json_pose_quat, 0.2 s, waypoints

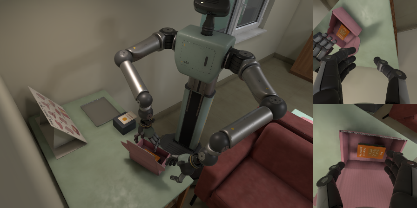R 550 -36 904, 3 9 -100, -22 97 8, 101, tips 0 -61 145, 23 60 147, 0 58 147, -23 58 147. L 651 183 977, 10 -53 -84, 73 61 -30, 44, tips 0 31 145, 23 -30 146, 0 -30 146, -23 -30 147. Base. Camera 1141 348 1824, -65 -38 -65, -55 83 7
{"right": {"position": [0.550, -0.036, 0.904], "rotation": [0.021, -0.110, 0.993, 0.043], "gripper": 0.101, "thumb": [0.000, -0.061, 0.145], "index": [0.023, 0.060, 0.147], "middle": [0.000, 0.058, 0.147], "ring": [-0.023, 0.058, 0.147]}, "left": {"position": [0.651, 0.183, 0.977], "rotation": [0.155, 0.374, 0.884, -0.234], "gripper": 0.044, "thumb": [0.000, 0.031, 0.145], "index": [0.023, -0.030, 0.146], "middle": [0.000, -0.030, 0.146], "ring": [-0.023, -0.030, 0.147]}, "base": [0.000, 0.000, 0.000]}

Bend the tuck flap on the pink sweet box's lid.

{"right": {"position": [0.556, -0.059, 0.913], "rotation": [0.034, -0.175, 0.982, 0.070], "gripper": 0.087, "thumb": [0.000, -0.056, 0.145], "index": [0.023, 0.049, 0.147], "middle": [0.000, 0.047, 0.147], "ring": [-0.023, 0.048, 0.147]}, "left": {"position": [0.652, 0.142, 1.001], "rotation": [0.240, 0.475, 0.767, -0.360], "gripper": 0.045, "thumb": [0.000, 0.032, 0.145], "index": [0.023, -0.031, 0.146], "middle": [0.000, -0.031, 0.146], "ring": [-0.023, -0.031, 0.147]}}
